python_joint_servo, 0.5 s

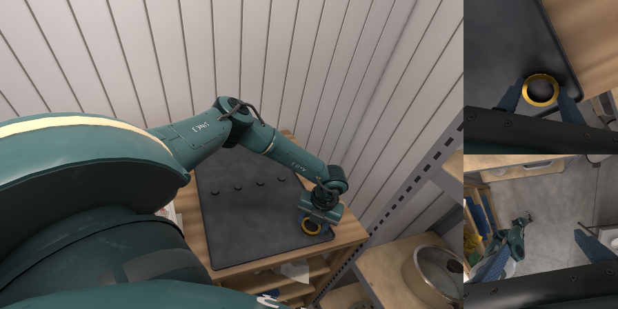R joints 76 140 -42 135 -54 108 -155, 113 -427 437, 0 0 -100, -34 -94 0, 110. L joints 73 28 -110 72 -97 59 69, 502 181 19, 0 1 -100, 36 -93 -1, 56. Torso joints 499. Base. Head 50 42. Camera 83 64 634, 48 57 -67, 77 -64 0
right.servo_j([1.333, 2.445, -0.739, 2.361, -0.935, 1.883, -2.703])
right.gripper.move(0.110)
left.servo_j([1.272, 0.487, -1.923, 1.251, -1.693, 1.034, 1.213])
left.gripper.move(0.056)
torso.move(0.499)
base.move(0.000, 0.000, 0.000)
head.move(0.872, 0.731)

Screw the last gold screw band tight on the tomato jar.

left.servo_j([1.336, 0.531, -1.910, 1.345, -1.687, 1.090, 1.246])
left.gripper.move(0.046)
head.move(0.870, 0.731)
